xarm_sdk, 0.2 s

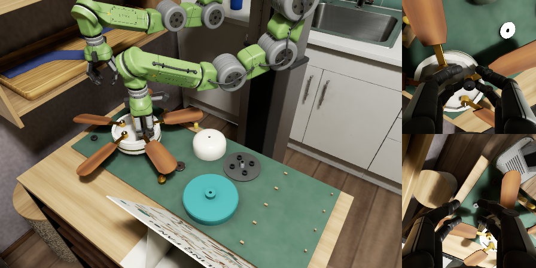R 554 -228 173, 0 1 -100, -81 59 0, 31, tips 19 -24 146, 18 23 147, -18 24 146, -18 -23 147. L 543 45 109, 0 0 -100, 46 89 0, 22, tips 19 19 146, 18 -20 146, -18 -19 147, -18 20 146. Base. Camera 812 760 786, -41 -59 -69, -81 59 -3
right.set_servo_cartesian([554.3, -228.4, 173.2, 179.9, 0.4, -126.2])
right.set_gripper_position(209)
right.move_thumb(18.7, -23.8, 146.4)
right.move_index(18.4, 23.2, 146.9)
right.move_middle(-18.4, 23.5, 146.4)
right.move_ring(-18.4, -23.1, 146.5)
left.set_servo_cartesian([542.9, 45.4, 109.5, 179.9, 0.1, 152.5])
left.set_gripper_position(150)
left.move_thumb(18.5, 18.5, 146.3)
left.move_index(18.4, -19.8, 146.3)
left.move_middle(-18.4, -19.4, 146.8)
left.move_ring(-18.4, 20.2, 146.3)
base.move(0.0, 0.0, 0.0)

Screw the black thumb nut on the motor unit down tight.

right.set_servo_cartesian([554.3, -228.3, 173.2, 179.9, 0.3, -126.2])
right.set_gripper_position(210)
right.move_thumb(18.7, -23.8, 146.3)
right.move_index(18.4, 23.0, 146.8)
right.move_middle(-18.4, 23.9, 146.4)
right.move_ring(-18.4, -23.2, 146.5)
left.set_servo_cartesian([546.6, 50.2, 109.4, 179.9, 0.0, 135.7])
left.set_gripper_position(97)
left.move_thumb(18.5, 14.0, 145.3)
left.move_index(18.4, -13.2, 144.8)
left.move_middle(-18.4, -12.0, 144.8)
left.move_ring(-18.4, 13.7, 144.8)
base.move(-0.2, 0.1, 0.0)
